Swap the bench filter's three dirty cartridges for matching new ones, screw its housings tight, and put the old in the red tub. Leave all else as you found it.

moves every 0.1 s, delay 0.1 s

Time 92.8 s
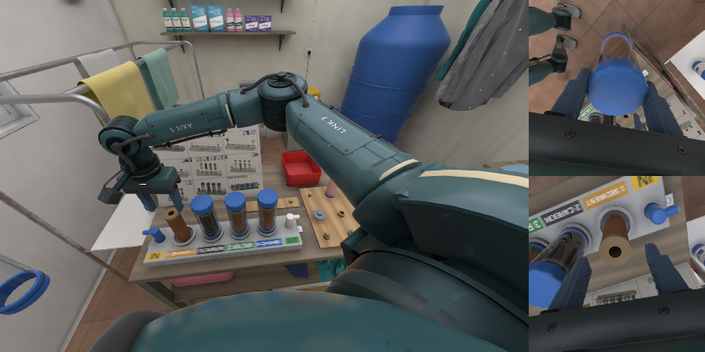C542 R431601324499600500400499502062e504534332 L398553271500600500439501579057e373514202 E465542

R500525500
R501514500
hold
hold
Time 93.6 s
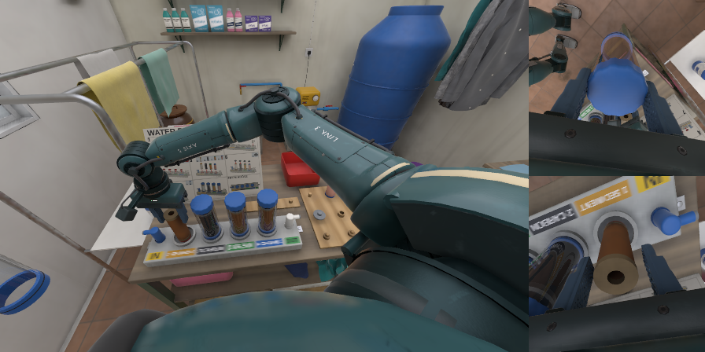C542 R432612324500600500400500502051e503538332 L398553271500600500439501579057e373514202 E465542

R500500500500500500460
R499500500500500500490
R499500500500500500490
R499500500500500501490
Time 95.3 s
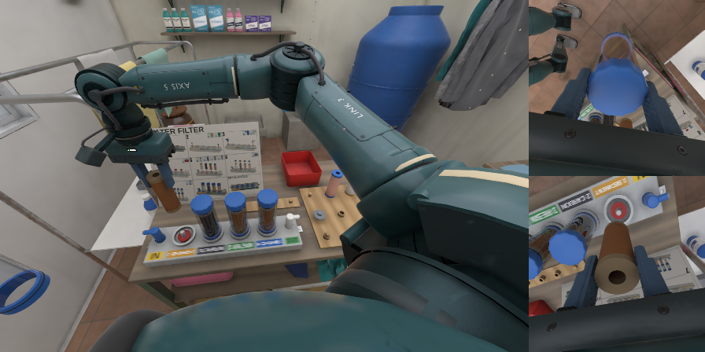C542 R435576327499600500400499502040e509522332 L398553271500600500439501579057e373514202 E465542

R531478525e530490508
R537494530e536496510
R540506532
R541513533
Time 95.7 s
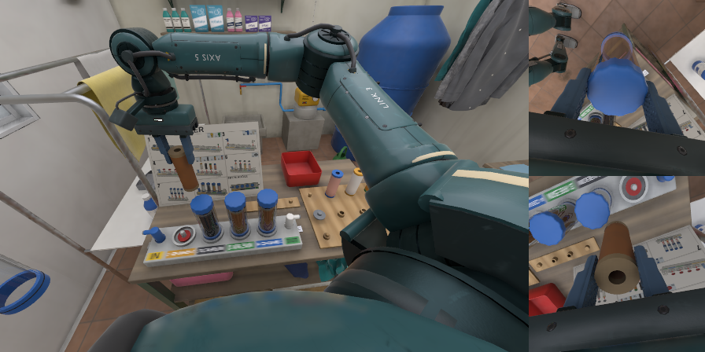C542 R449568337499600500400499502040e521518335 L398553271500600500439501579057e372514202 E465542

R540514533
R540514533
R541514533
R541514534
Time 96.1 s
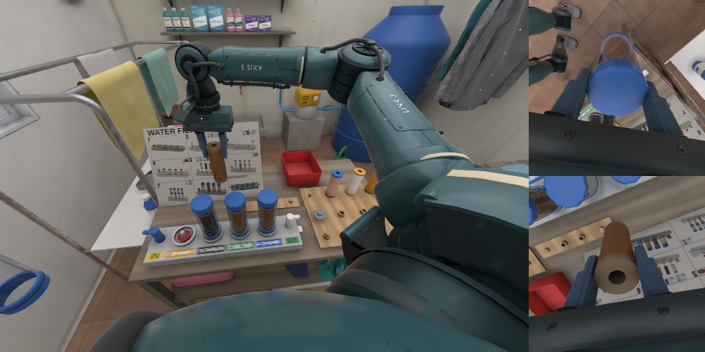C542 R466574351499600500400499502040e538522339 L398553271500600500439501579057e373514202 E465542

R540514533e531509500
R541514534e531507498
R541513533
R541513533
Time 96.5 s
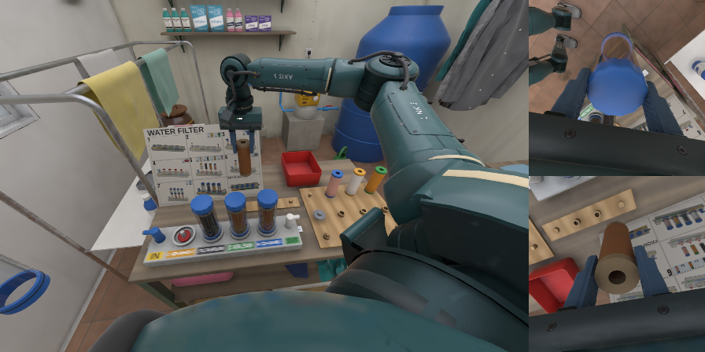C542 R484581365499600500400499502040e552527339 L398553271500600500439500579057e373514202 E465542

R540514533
R541515534
R541514533
R540513533501500500500
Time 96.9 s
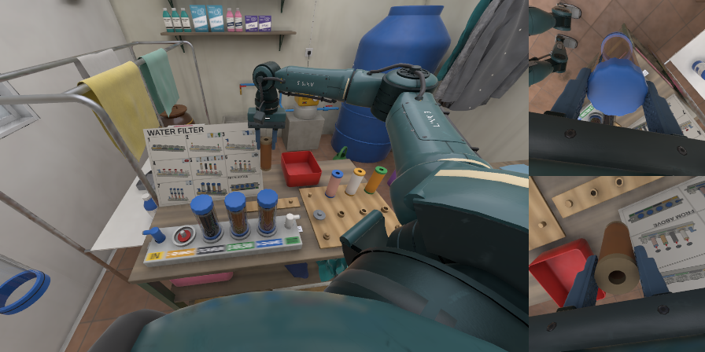C542 R502587378500600499400500502040e562531337 L398553271500600500439501579057e372514202 E465542

R540513533
R541514534e507503498
R540514533e504505499
R540512533e501506500
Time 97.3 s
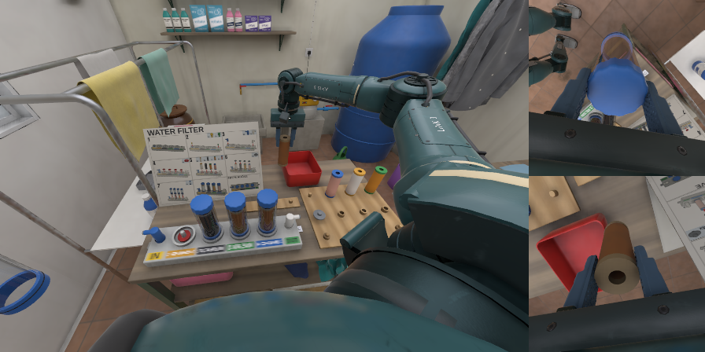C542 R519593392499600499400499502040e567534336 L398553271500600500439501579057e372514202 E465542

R540514532
R534511528
R525508521
R513504511
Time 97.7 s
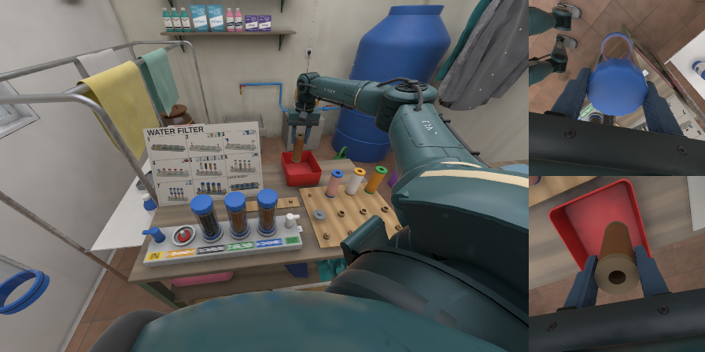C542 R535598404499600499400499502040e566537337 L398553271500600500439500579057e372514202 E465542

hold
hold
hold
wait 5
R505508500501500500500
